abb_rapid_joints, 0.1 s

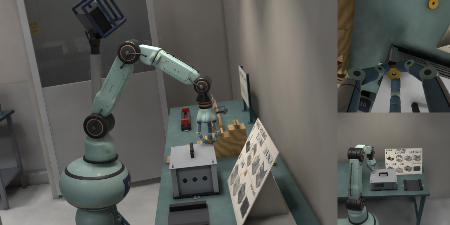R joints 10 19 99 2 54 89, 473 -83 1010, 0 0 -100, -18 -98 0, 18, tips 0 -16 146, 16 3 146, -13 12 145. Torso joints 276. Base. Camera 454 -1988 1636, -7 97 -24, 99 4 -13
MoveAbsJ [10.0,19.5,99.2,1.9,53.6,89.5], vmax, fine, tool0;
g_MoveTo 17.9;
Set_thumb [0.0,-16.3,146.1];
Set_index [16.5,3.3,146.0];
Set_middle [-13.3,11.9,145.5];
Set_torso [275.7];
Set_base [0.0,0.0,0.0];

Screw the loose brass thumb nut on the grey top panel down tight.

MoveAbsJ [10.0,19.2,99.4,1.9,53.6,97.5], vmax, fine, tool0;
g_MoveTo 3.3;
Set_thumb [1.0,-0.3,138.2];
Set_index [-9.5,0.4,132.1];
Set_middle [-0.1,-8.6,133.5];
Set_base [-0.2,0.0,0.0];
